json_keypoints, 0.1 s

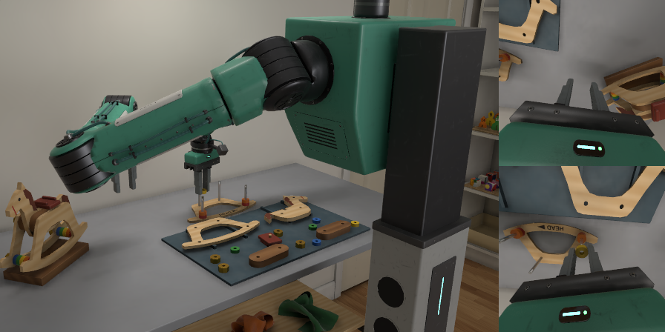R 584 67 102, 0 0 -100, -25 97 0, 24. L 561 334 176, 0 -1 -100, 1 100 -1, 34. Base. Camera -683 951 673, 73 -61 -31, -64 -77 2
{"right": {"points": [583.6, 66.8, 222.1, 589.5, 45.9, 102.0, 578.3, 88.3, 102.1]}, "left": {"points": [561.0, 334.9, 296.1, 560.9, 360.9, 175.9, 560.6, 306.7, 176.3]}, "base": [0.0, 0.0, 0.000]}

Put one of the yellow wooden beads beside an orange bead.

{"right": {"points": [584.0, 66.3, 215.5, 588.7, 50.0, 95.5, 580.0, 83.1, 95.6]}, "left": {"points": [560.9, 334.7, 296.2, 560.9, 360.8, 176.0, 560.6, 306.6, 176.4]}, "base": [0.1, 0.2, 0.000]}
